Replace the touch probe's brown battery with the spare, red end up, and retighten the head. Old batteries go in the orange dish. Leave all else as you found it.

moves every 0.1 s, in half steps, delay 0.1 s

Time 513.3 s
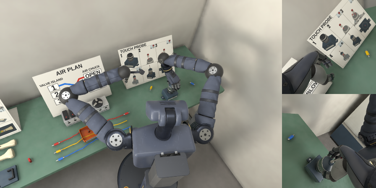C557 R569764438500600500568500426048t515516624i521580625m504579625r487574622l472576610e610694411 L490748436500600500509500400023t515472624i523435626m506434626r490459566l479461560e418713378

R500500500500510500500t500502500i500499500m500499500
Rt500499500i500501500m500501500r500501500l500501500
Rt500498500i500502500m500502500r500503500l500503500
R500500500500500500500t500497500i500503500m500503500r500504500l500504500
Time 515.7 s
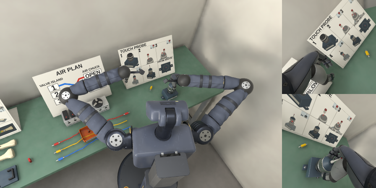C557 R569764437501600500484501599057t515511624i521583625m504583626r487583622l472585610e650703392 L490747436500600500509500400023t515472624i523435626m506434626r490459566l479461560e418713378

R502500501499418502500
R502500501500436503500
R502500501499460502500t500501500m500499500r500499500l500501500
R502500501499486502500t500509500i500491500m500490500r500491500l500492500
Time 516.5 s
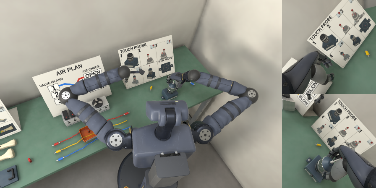C557 R569764438500600500434500575051t514514624i521580626m504580626r487577622l472578609e659711387 L490748436500600500509500400023t515472624i523435626m506434626r490459566l479461560e418713378

R497500500500588500500i499488498
R499500502500596500500t502522496i499485498m501491499r500497500l500498500
R499500502500602500500m501491498
R499500502500604500500e402446551
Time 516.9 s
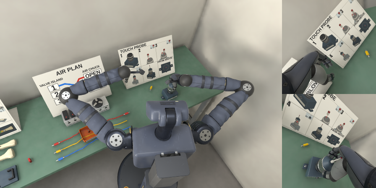C557 R569764437500600500494500600049t515516624i521580625m504580625r487576622l472578609e649704394 L490747436500600500509500400023t515472624i523435626m506434626r490459566l479461560e418713378

R499500502498604499500e394444541
R499500502498606499500
R500500500498606499500e409474532
R500500500498604499500
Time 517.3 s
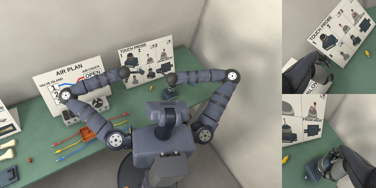C557 R569764438500600500568500573049t515516624i521580625m504579625r487574622l472576609e628693404 L489748436500600500509500400023t515472624i523435626m506434626r490459566l479461560e419713378

R500500500500604500500e432492521
R500500500500604500500e444494515
R500500500500604500500
R500500500500604500500
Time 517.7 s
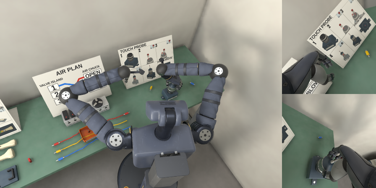C557 R569764438500600500600500502049t515516624i522580625m504579625r487574622l472576609e612691409 L489748436500600500509500400023t515472624i523435626m506434626r490459566l479461560e419713378

R500500500499604502500e489514512
R500500500499600502500
R500498500500572500500
R500498500500538500500t502519497i499489499m500494499
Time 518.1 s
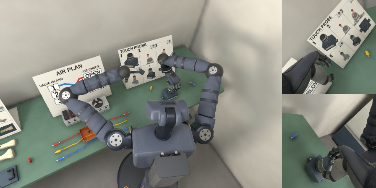C557 R569764438500600500571500430049t515516624i522580626m504579625r487574622l472576609e609694411 L490748436500600500509500400023t515472624i523435626m506434626r490459566l479461560e418713378

R501500498500516500500t501507500i500496500m500498500
Rt500499500i500501500m500501500r500501500l500501500
Rt500498500i500502500m500502500r500502500l500502500
R500500500500500500500t500497500i500503500m500503500r500504500l500504500
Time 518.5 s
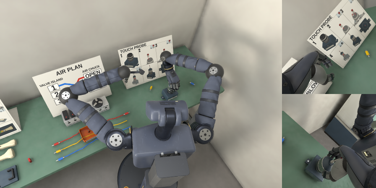C557 R569764438500600500557500418052t515514625i522581626m504580626r487574622l472577609e611695412 L489748436500600500509500400023t515472624i523435626m506434626r490459566l479461560e418713378

Ri500503500m500503500
Ri500501500m500501500
Rt500498500i499499500r500506500l500506500
R500500500500492500500t500499500
R500500500500478500500l500503500
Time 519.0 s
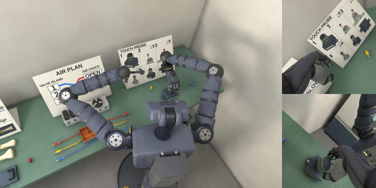C557 R569764438500600500557500418057t515512625i522583626m504583625r487579622l472582609e611695412 L489748436500600500509500400023t515472624i523435626m506434626r490459566l479461560e418713378

R498500499500446500500e491490496
R500498497500414500500
R500498497500398500500
R500498500500396500500e514482485
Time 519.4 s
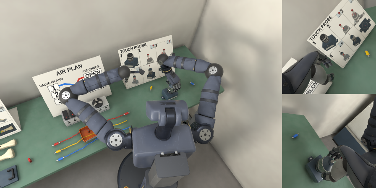C557 R569764438500600499585500447057t515511625i521583626m504583625r487583622l472585609e609694411 L489748436500600500509500400023t515472624i523435626m506434626r490459566l479461560e418713378

R500500500500396500500
R500500497500396500500
R501500498502398501500e554494475
R501500498502398501500
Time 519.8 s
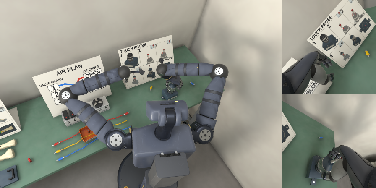C557 R569764438500600499597500525057t515511625i521583626m504583625r487583622l472585609e615691408 L489748436500600500509500400023t515472624i523435626m506434626r490459566l479461560e418713378

R501498498500396500500
R501498498500396500500e589520464
R501500498500398500500
R501500498500398500500
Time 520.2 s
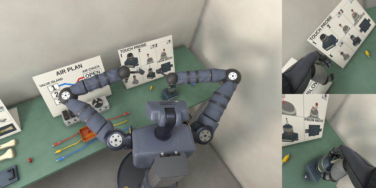C557 R569764438500600499549500587057t515511625i521583626m504583625r487583622l472585609e633693401 L489747436500600500509500400023t515472624i523435626m506434626r490459566l479461560e418713378

R503502500500398500500e595558449
R503502500499400502500
R502500501499408502500
R502500501499416502500
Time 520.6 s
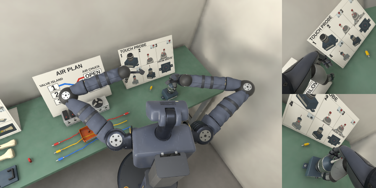C557 R569764437501600500473501596057t515511625i521583626m504583625r487583622l472585609e653705391 L490748436500600500509500400023t515472624i523435626m506434626r490459566l479461560e418713378

R502500501499428502500e527532480
R500500503500452503500
R500500503500476503500t500506500i500495500m500494500r500494500l501494500
R500500500499500502500t500503500i500496500m500496500l501495500
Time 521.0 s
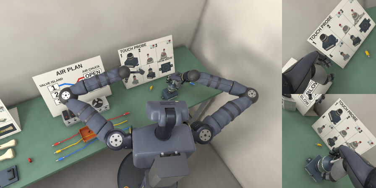C557 R569764437501600501428500569057t515511625i521583626m504583625r487583622l472585609e659712386 L490748436500600500509500400023t515472624i523435626m506434626r490459566l479461560e418713378

R500500500498524499500t500508499i500496499r500494500l500495500
R500500500498552499500t501515498i500493499m500497499
R501500498500572500500t502523495i500489498m500495498
R498500499500584500500t503522496i499488499e462470534
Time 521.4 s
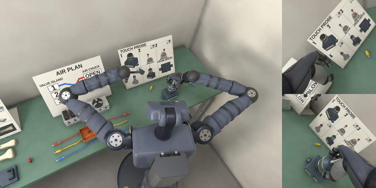C557 R569764438501600500441501580050t514515624i521580625m504580626r487576622l472579609e658711387 L490748436500600500509500400023t515472624i523435626m506434626r490459566l479461560e418713378

R497500500500594500500t503522495i499485498m501491498r500497500l500497500
R499500502500600500500t502521496
R499498502500604500500t502522496e406444552
R497500500498604499500m500492499
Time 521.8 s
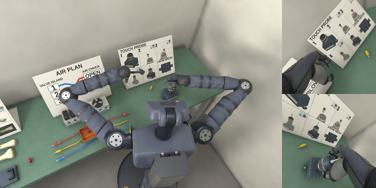C557 R569764437500600500506500600049t515516624i521580625m504579625r487574622l472576609e646702396 L490747436500600500509500400023t515472624i523435626m506434626r490459566l479461560e418713378

R499500502498604499500e394450538
R499500502498606499500
R499500502498606499500
R500500500498604499500e423488523
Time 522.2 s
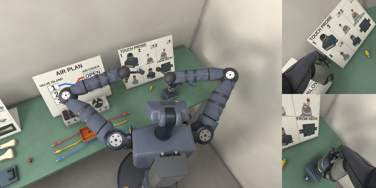C557 R569764438499600500576500565049t514516624i521580625m504579625r487573622l472575609e625693405 L489748436500600500509500400023t515472624i523435626m506434626r490459566l479461560e418713378

R500500500498606499500e434488515
R500500500498606499500
R500500500499604502500
R502500501499604502500e483512512
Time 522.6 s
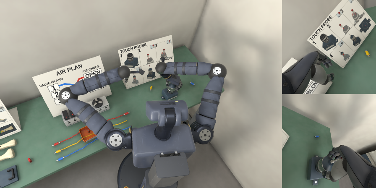C557 R569764438500600500600500490049t514516624i521580625m504579625r487573622l472575609e611692409 L489748436500600500509500400023t515472624i523435626m506434626r490459566l479461560e418713378

R500500500500604500500t504523495
R500498500500586500500
R500498500499552502500
R501498498500524500500t501512498i499493499m500496499
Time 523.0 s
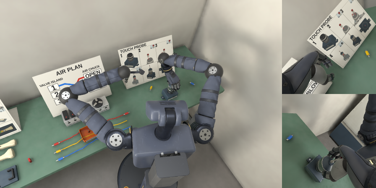C557 R569764438500600500566500425048t516516624i521580625m504579625r487573622l472575609e610695412 L489748436500600500509500400023t515472624i523435626m506434626r490459566l479461560e418713378

R501498498500508500500t499500500i500499500m500499500
Rt499499500i500501500m500502500r500502500l500502500
Rt500498500i500503500m500503500r500503500l500503500
R500500500t500498500i500503500m500504500r500504500l500504500
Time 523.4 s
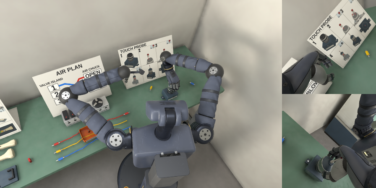C557 R569764438500600500558500418052t515514624i521581625m504580626r487574622l472576609e611695412 L489748436500600500509500400023t515472624i523435626m506434626r490459566l479461560e418713378

Rt500498500m500502500
Ri500499500
R500500500500496500500t500498500r500506500l500505500
R500500500500486500500t500499500
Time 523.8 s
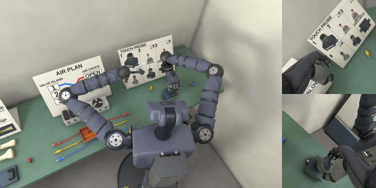C557 R569764438500600500558500419057t515511624i521583625m504583626r487578622l472580609e611695412 L489748436500600500509500400023t515472624i523435626m506434626r490459566l479461560e418713378

R500500500500462500500m500499500l500504500
R498500499500432500500e490488493
R498498499500412500500
R500498497500406500500
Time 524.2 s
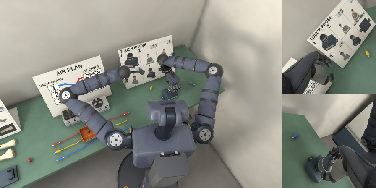C557 R569765438499600499585500447057t515511624i521582625m504582626r487583622l472585609e609694411 L490748436500600500509500400023t515472624i523435626m506434626r490459566l479461560e418713378

R501498498502406501500e518484486
R500500500502404501500
R500500500500404500500
R500500497500406500500e547494478
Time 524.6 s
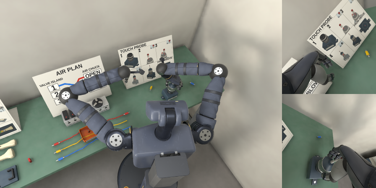C557 R569764438499600499598501518057t515511624i521582625m504582626r487583622l472585609e613691408 L490748436500600500509500400023t515472624i523435626m506434626r490459566l479461560e418713378

R501500498500406500500
R501498498500406500500
R501500498500406500500e578516469
R501500498500406500500
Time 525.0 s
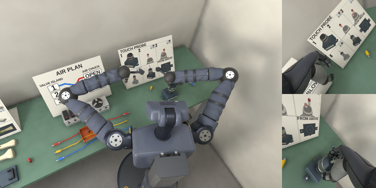C557 R569764438500600499561501579057t515511624i521582625m504582626r487583622l472585609e627692403 L489748436500600500509500400023t515472624i523435626m506434626r490459566l479461560e418713378

R501500498500406500500
R501500498502406501500e592550454
R503500500500406503500
R503500500499408502500
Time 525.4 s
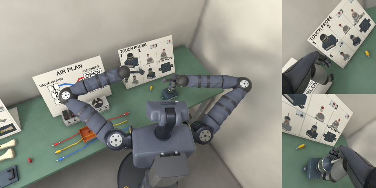C557 R569764437501600500492500600057t515511624i521582625m504582626r487583622l472585609e646700395 L490748436500600500509500400023t515472624i523435626m506434626r490459566l479461560e418713378

R502502501500424500500
R500500503500452500500e527522480
R500500500499480502500t500508500i500492500m500492500r500492500l501492500
R500500500499504502500t500512500i500488500m500488500r500488500l501488500
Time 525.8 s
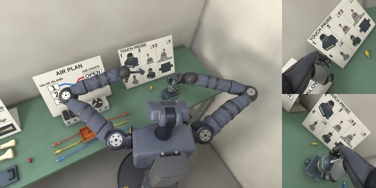C557 R569764438501600501447500585056t515511624i521582625m504582626r487583622l472585609e657709388 L490748436500600500509500400023t515472624i523435626m506434626r490459566l479461560e418713378

R500502500499532502500t500512500i500499500m500492500r500489500l500489500e488496513
R501502498498568499500t501511498i499496499m501498498r500499500l500499500e468482533
R500502497498590499500t502524495i499489498m501495497
R497502500500598500500t503534490i499480496m501489496
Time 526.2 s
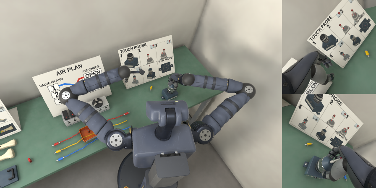C557 R569764437500600499479501598050t515515625i521581625m504580626r487573622l473575609e654707391 L490747436500600500509500400023t515472624i523435626m506434626r490459566l479461560e418713378

R499500502500598500500t502532491e409446549
R499500502500598500500t503533491i499478496m500487497r500498500l500498500
R499500502500598497500e401454539
R499500502500598497500
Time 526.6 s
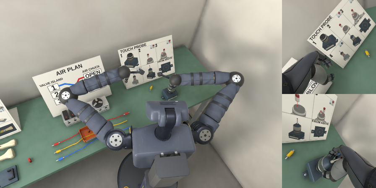C557 R569764437499600500551501586048t515517624i521580625m504580625r487574622l473575609e636697401 L489748436500600500509500400023t515472624i523435626m506434626r490459566l479461560e418713378

R499500502498598499500e418480529
R502500501498598499500e427486521
R502500501500598500500e436490515
R500500500500598500500
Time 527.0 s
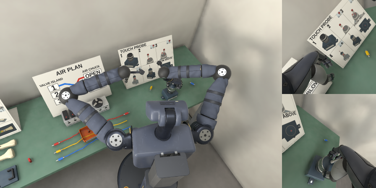C557 R569764438500600500596500528048t515516624i521580625m504579625r487573622l473574609e618692407 L489748436500600500509500400023t515472624i523435626m506434626r490459566l479461560e418713378

R501500498498588499500
R501500498498566499500
R501500496500552500500t509533490i498480496m500486497
R499500494500546500500e494504505
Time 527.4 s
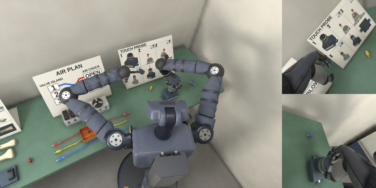C557 R569765438500600500595500470047t508517624i523579625m504580625r487573622l473574609e610693410 L490748436500600500509500400023t515472624i523435626m506434626r490459566l479461560e418713378

R500500497499538502500t514533491
Rt516533491
hold
R502498501502504501500t517533491i497479496
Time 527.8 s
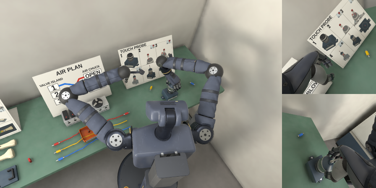C557 R569765438500600499587500451046t508517624i523579625m504579625r487573622l473574609e609694411 L489748436500600500509500400023t515472624i523435626m506434626r490459566l479461560e418713378

Rt518534491
hold
Rt511519497i498488499m500494499
R502500504t500502500i500499500m500499500
Rt499499500i500501500m500502500r500502500l500502500
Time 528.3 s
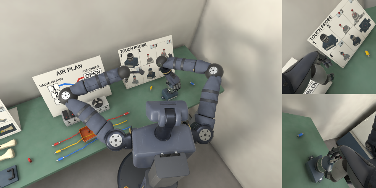C557 R569764437500600500587500451047t509517624i523580626m504578625r487573622l473574609e609694411 L489748436500600500509500400023t515472624i523435626m506434626r490459566l479461560e418713378

Rt500498500i500502500m500503500r500503500l500503500
Rt501497500i500503500m500504500r500505500l500505500
Rt502491500i500507500m500506500r500510500l500510500
Rt505492500i499506500m500507500r500511500l500510500
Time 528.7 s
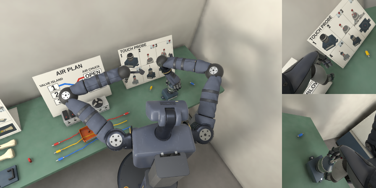C557 R569765438500600500586500450054t508513624i523583626m504582625r487577622l473579609e610694411 L489748436500600500509500400023t515472624i523435626m506434626r490459566l479461560e418713378

Rt505495500i498502500m500502500r500507500
Rt504500501i498498500
Rt503501501l500501500
R500492500t502493500i499507500m500508500r500509500l500507498 Lt500507500i500493499m500493499
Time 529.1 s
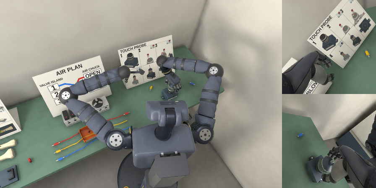C557 R569765438500600500586500450064t513507624i521586626m504586625r487586622l472587609e610694411 L489748436500600500509500400023t515472624i523435626m506434626r490459566l479461560e418713378

R500476500t501492500i500509500l500508497 Lt500515500i500484499m500485499
R500462500500496500500 Lt500517500i500482500m500483500
R501452498500488500500e496472482 Li500488500
R500442500500480500500e490456470
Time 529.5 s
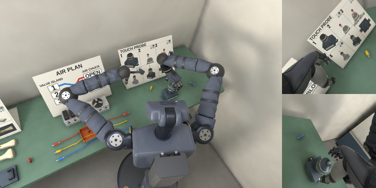C557 R569759438499600500588500452079t515500625i521594626m504594625r487594622l473593608e610692410 L490748436500600500509500400054t514487624i523418625m506418625r490459566l479461560e418713378

R498430499500472500500e488450463
R500424497500468500500e490448457
R501422496500468500500e491450456
R507430488501468498500e498450449
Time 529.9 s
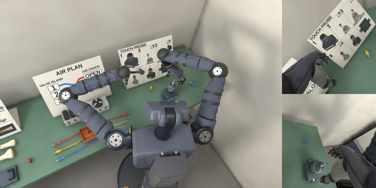C557 R569743438499600500596501472080t515499625i521594626m504594625r487594622l473592608e608682402 L489748436500600500509500400060t514491624i523416625m506416625r490459566l479461560e418713378

R516444472501468498500e518458446
R524458455500468500500e540470450
R530470443500470500500
R531480446500476500500
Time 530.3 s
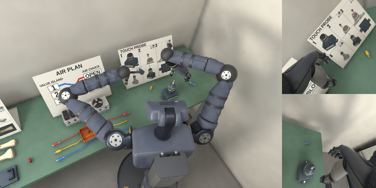C557 R573731430500600500600500497080t515499625i521594626m504594625r487594622l473592608e612673391 L489748436500600500509500400060t514491624i523416625m506416625r490459566l479461560e418713378

R523488460498482499500
R512492477498490499500
R503496492500496500500
hold
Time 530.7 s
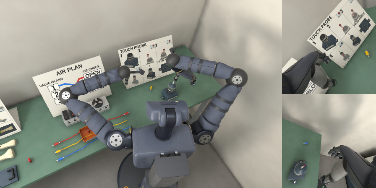C557 R577729422500600500600500509080t515499625i521594626m504594625r487594622l473592608e621671384 L490748436500600500509500400060t514491624i523416625m506416625r490459566l479461560e418713378

R500500500
hold
hold
hold
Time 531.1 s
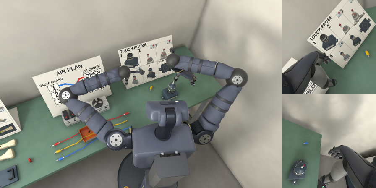C557 R577729422500600500600500509080t515499625i521594626m504594625r487594622l473592608e621671384 L490748436500600500509500400060t514491624i523416625m506416625r490459566l479461560e418713378

hold
hold
hold
hold
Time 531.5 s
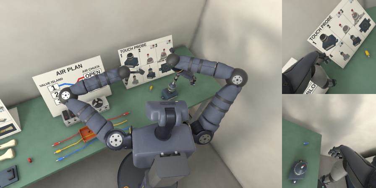C557 R577729422500600500600500509080t515499625i521594626m504594625r487594622l473592608e621671384 L489748436500600500509500400060t514491624i523416625m506416625r490459566l479461560e418713378

done
